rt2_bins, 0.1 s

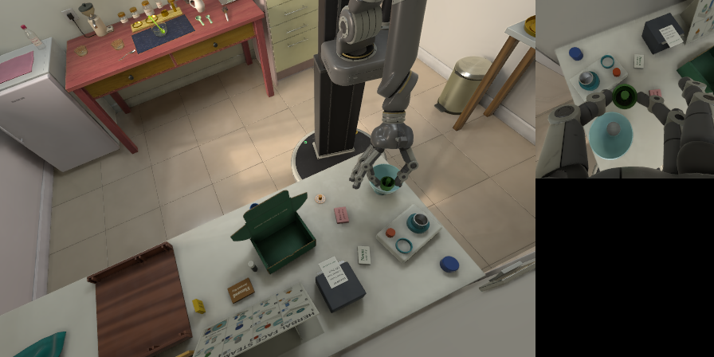R 583 -65 201, 60 -15 -78, -25 -97 0, 37, tips 0 -32 175, 30 95 176, 0 29 177, -30 98 175. Base. Camera 974 -385 951, -54 -4 -84, 15 98 -15

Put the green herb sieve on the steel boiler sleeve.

0 138 144 125 128 128 134 218 128 128 128 128 128 128 128 128 128 128 128 128 128 128 128
